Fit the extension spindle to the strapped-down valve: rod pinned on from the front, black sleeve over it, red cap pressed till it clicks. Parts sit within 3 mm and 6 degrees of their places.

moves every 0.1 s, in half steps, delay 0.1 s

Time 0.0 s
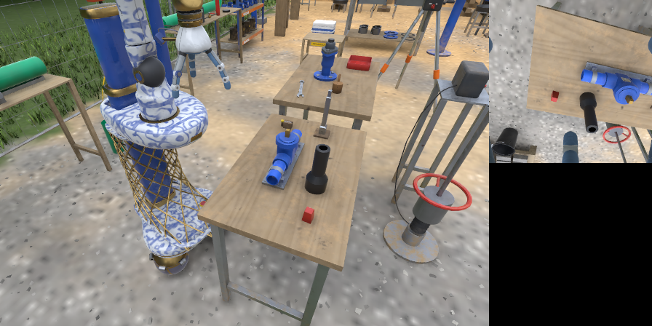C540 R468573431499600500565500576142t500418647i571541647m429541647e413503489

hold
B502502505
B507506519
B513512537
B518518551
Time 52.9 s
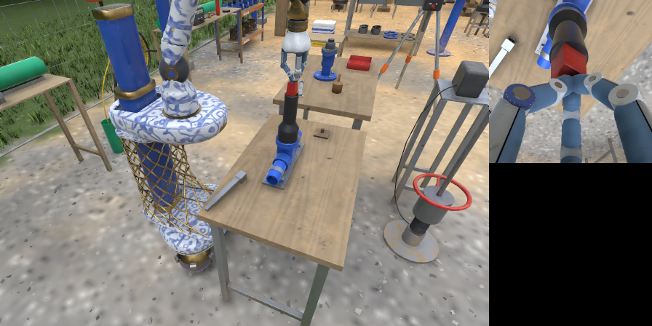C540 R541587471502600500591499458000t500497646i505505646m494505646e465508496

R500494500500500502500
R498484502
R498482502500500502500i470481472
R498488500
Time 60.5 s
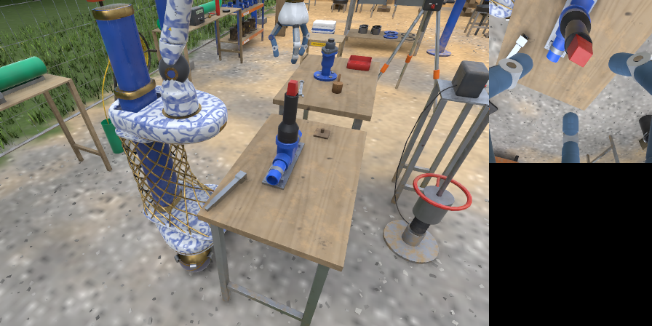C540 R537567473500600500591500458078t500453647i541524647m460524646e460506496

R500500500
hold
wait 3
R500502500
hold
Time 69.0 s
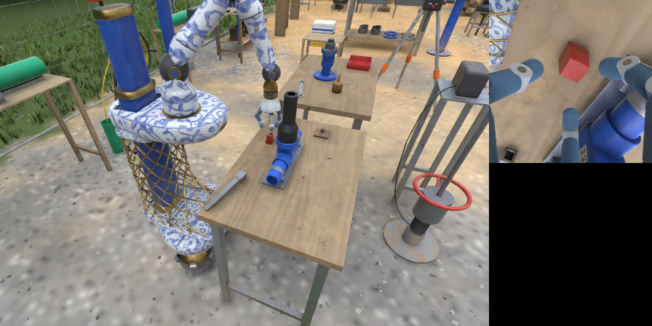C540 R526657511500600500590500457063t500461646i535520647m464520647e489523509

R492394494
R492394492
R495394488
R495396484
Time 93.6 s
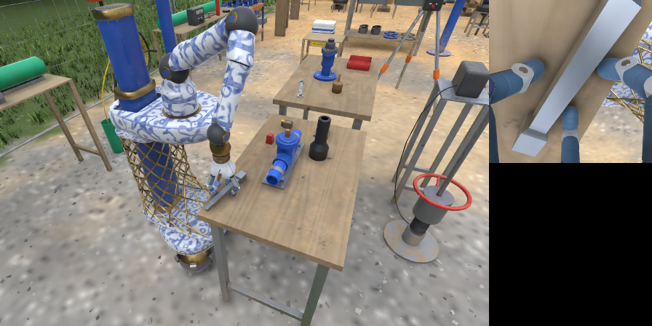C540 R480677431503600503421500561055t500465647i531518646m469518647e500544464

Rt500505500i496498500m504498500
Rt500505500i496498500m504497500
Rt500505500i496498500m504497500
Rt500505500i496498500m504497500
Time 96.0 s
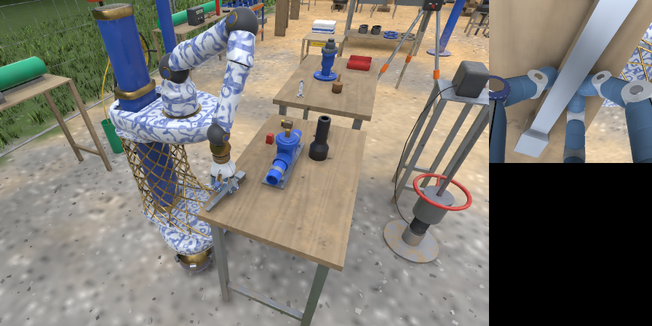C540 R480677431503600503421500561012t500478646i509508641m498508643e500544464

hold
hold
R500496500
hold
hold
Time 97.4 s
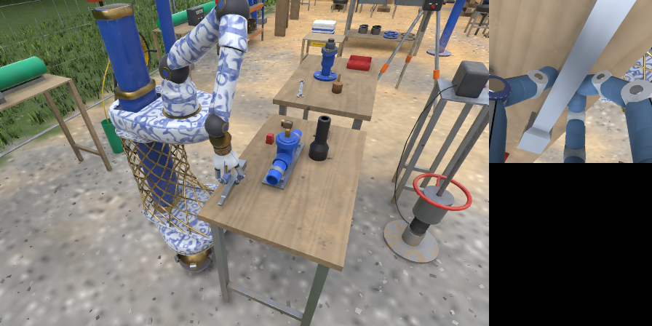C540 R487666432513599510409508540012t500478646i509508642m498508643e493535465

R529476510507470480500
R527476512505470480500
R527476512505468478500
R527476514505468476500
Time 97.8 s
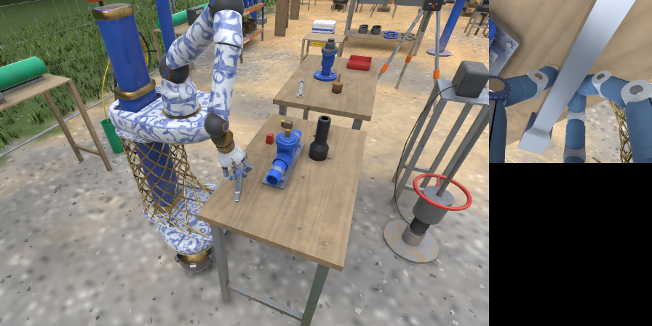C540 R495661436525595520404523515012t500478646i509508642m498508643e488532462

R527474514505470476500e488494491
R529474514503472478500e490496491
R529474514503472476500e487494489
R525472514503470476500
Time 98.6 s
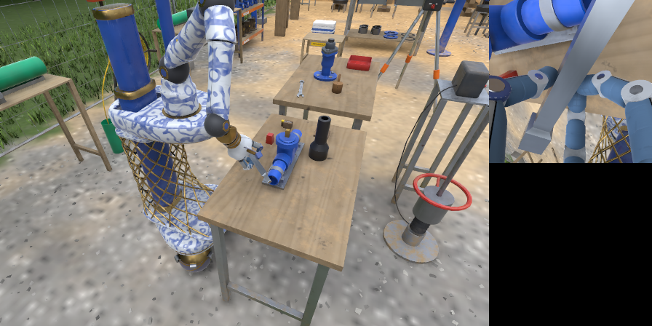C540 R507650442543582539419554477012t500479646i509508642m498508643e483529459

R525470516502474472500
R523470515502474472500
R523468515500474472500
R521468515500476472500
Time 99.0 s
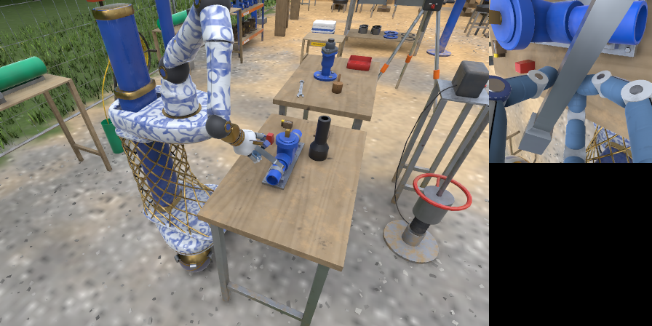C540 R513643446550571550441570460012t500479646i509508642m498508643e479529456

R521468515500476472500
R521468515498476470500
R521470513498476470500
R521470515498476472500m520477477
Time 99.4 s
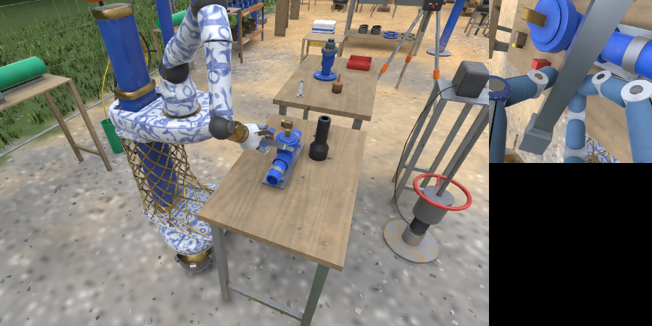C540 R518635450554560559467580450012t500479646i509508642m498508643e478529454

R519470513498478470500
R517470515498478470500
R517470515498478470500
R519470513498480470500
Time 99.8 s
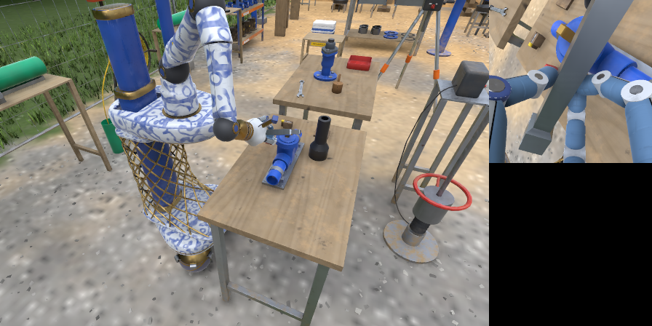C540 R522630453555550567491583445012t500479646i509508642m498508643e477530453

R519472513498480468500
R517472513496480468500
R515474513496482468500
R517474515496482468500
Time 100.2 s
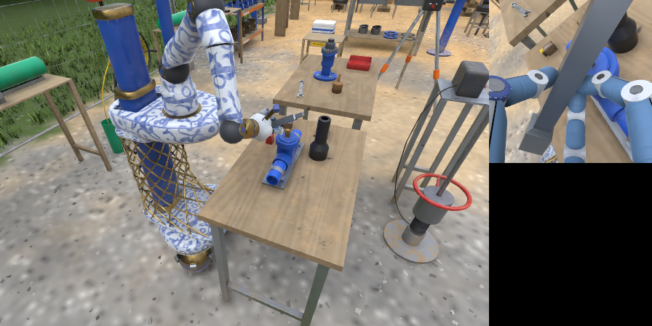C540 R526623456555539574520580443012t500479646i509508642m498508643e476531450

R517474513496482468500
R517474513496484468500
R515478513496484466500
R515480515496484466500e510516493
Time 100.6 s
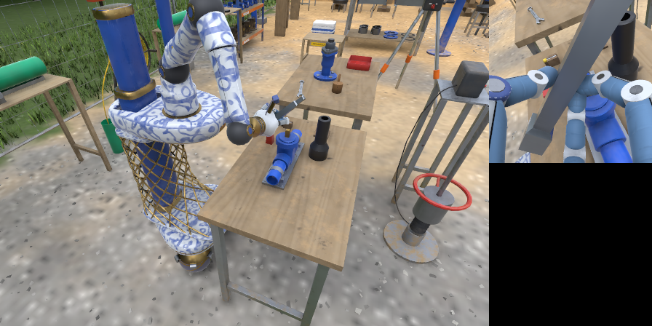C540 R531617460552526581550567446012t500479646i509508642m498508643e477533448

R517480515496484466500m520476477
R519480515496486466500
R517482513496486466500
R517484513496486466500
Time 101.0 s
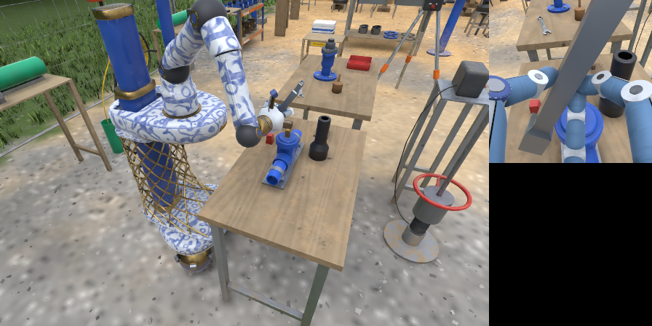C540 R534613464548516586572549451012t500479646i509508642m498508643e479536446

R519486515496488466500
R519488515496490466500
R519490517494490464500
R519492517496490468500
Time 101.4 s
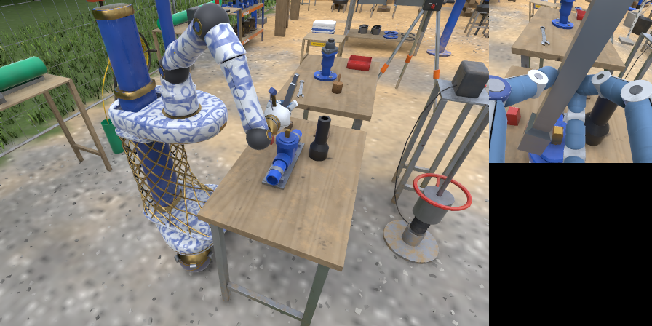C540 R538610467542507590587526457012t500478646i508508642m498508643e480540444

R512494509497494480500
hold
hold
hold
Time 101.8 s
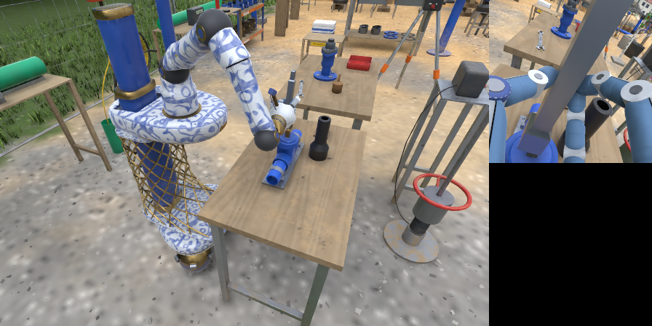C540 R540609469539503592591513461012t500478646i508508641m498508643e481542444

hold
hold
R500500502
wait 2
R498498500m519475477
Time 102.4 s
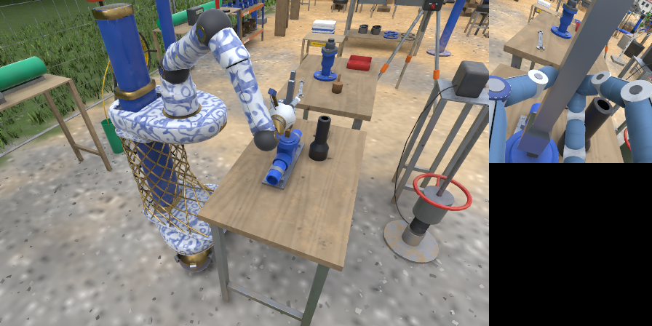C540 R541609469540503592591514460012t500478646i508508641m498508643e481542444

hold
hold
R506498504500498492500
R510496509499496486500
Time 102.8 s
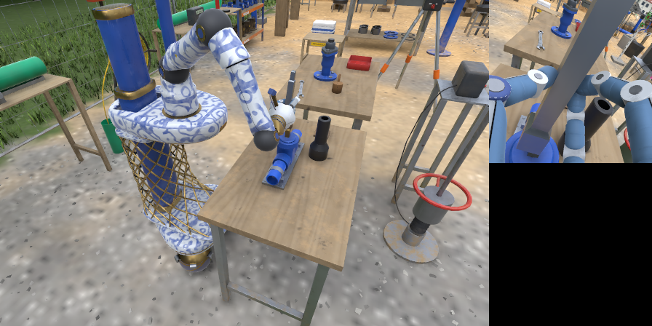C540 R540609469539503592591513461011t500478646i508508641m498508643e481542444

R506496506499498490500
hold
hold
hold
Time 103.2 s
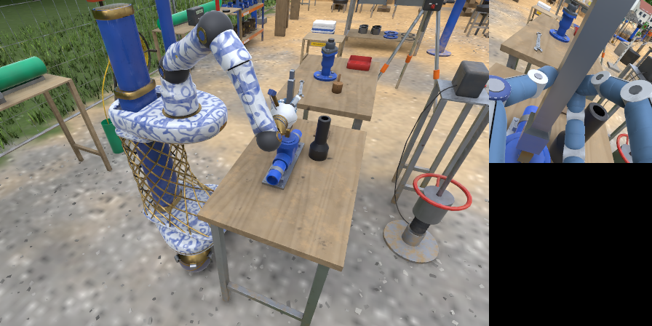C540 R541609470538501592592507462011t500478646i508508641m498508643e482543443

R504506500498498500500
R508514500496498500500
R506518502
R500520502
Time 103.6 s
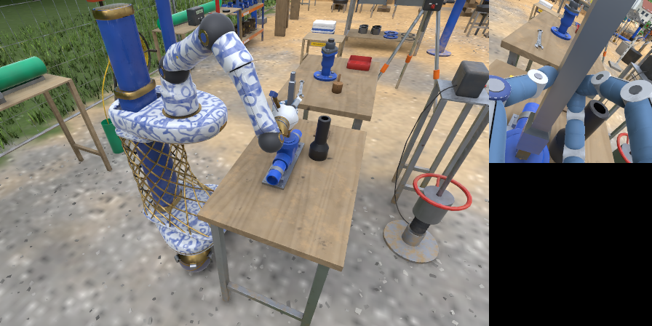C540 R543612470537502593592506462011t500478646i508508641m498508643e483545443

R498524500
R500530500
R500530502
R498526502
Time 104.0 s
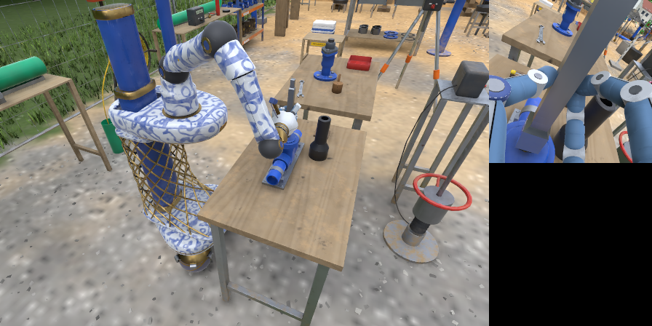C540 R543618470537502593593506463011t500478646i508508641m498508643e485550441

R498514500
hold
hold
R500500500t501522490i485489489m518482483
Rt500508497i494496497m506493496
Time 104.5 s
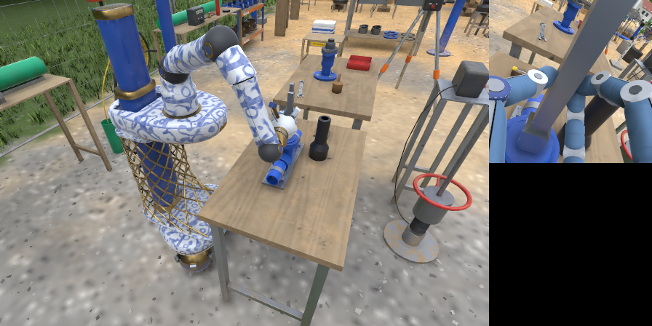C540 R543620470537502593592506463011t500478647i508508641m498508643e485551441

Rt500499500i500501500m499500500
Rt500499500i501501500m499501500
Rt500499499i501501499m498501499
Rt500499499i501501499
Rt500495499i505502501m493502500
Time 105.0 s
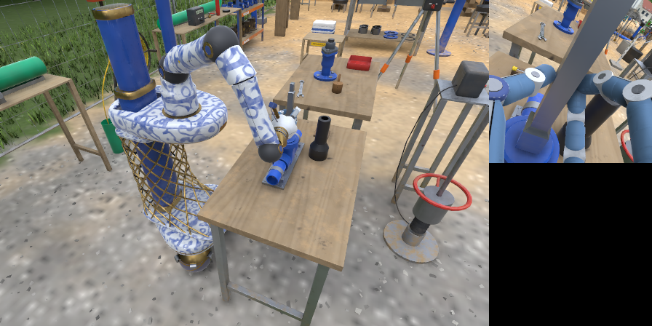C540 R543620470537502593592506462017t500475647i510509642m496510644e485551441

Rt500489500i513506503m478508502
Rt500491500i514505504m474508502
Rt500497500i512504503m483505502
Rt500502500i507502502m493501501
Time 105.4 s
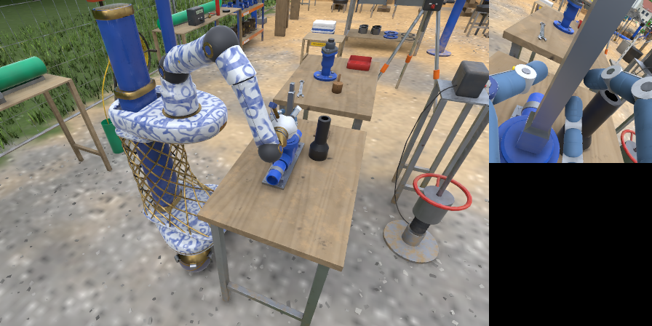C540 R542620470537502593592506462044t500465646i522514645m475516645e485551441

hold
Ri502501501
hold
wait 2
R498498496
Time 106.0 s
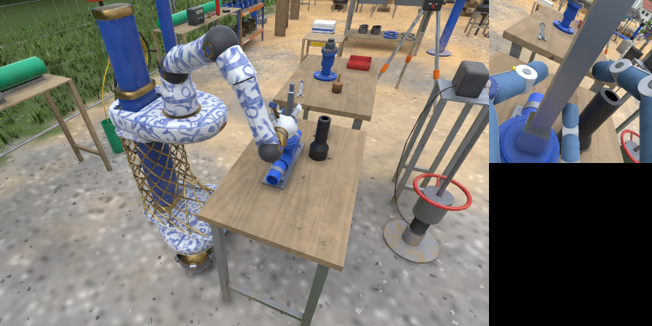C540 R542620470537502593592506462048t500468646i527516647m472516646e485551441

R491496479
R482496461
R481492453e491506489
R483490457
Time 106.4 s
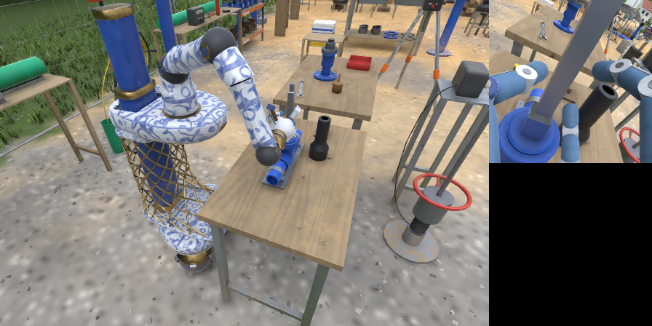C540 R540619463538503593592506462048t500468646i527516647m472516646e483552439

R489492477
R496496494
hold
hold
R488496497494498508500t500502500i497499500m502499500
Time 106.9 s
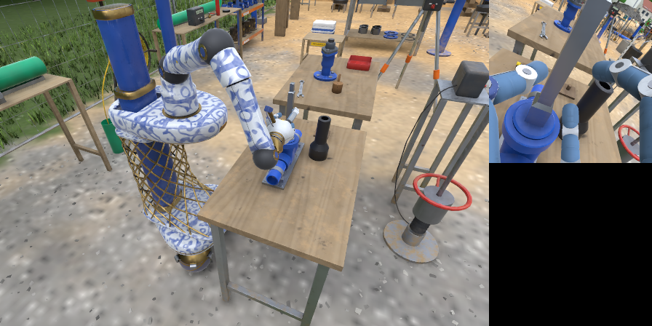C540 R538618460537502593592506462048t500468646i527516647m472516646e483552438

R476492497487498515500t500505500i496497500m506496500
R466488500483498523500i496497500m508496500
R462486504480496529500t500504500i496497500m504498500
R459484508478496531500t500504500i496498500m504498500
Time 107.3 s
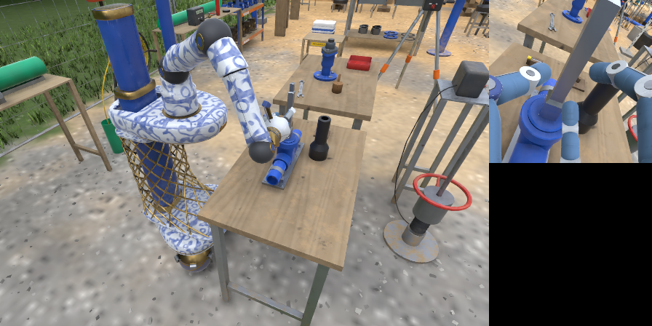C540 R532617460535517592591515462037t500472646i524513647m478513646e480541443

R461484512478496531500t500502499i496498498m503498499
R463486520476494529500t500510496i486493494m513492494
R467486524476494529500t500501500i498499500m501499500
R470486530476494529500t500507498i492495497m508496497
